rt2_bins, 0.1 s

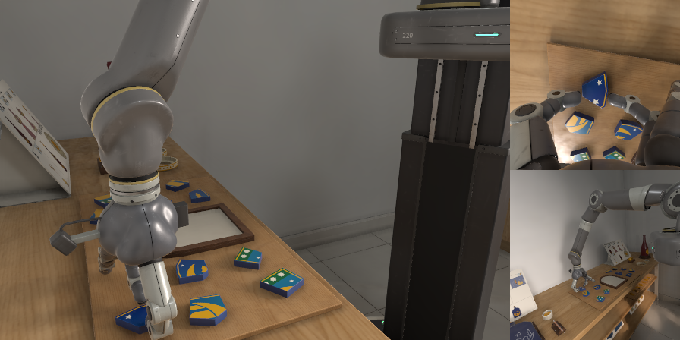R 651 -157 23, -1 -3 -100, -30 -95 3, 43, tips 0 -34 158, 30 125 157, 0 32 160, -30 124 158. Camera 904 282 387, -70 -64 -31, -68 74 -1

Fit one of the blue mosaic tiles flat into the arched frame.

0 128 128 127 128 128 128 182 128 128 128 128 128 128 128 128 128 128 128 128
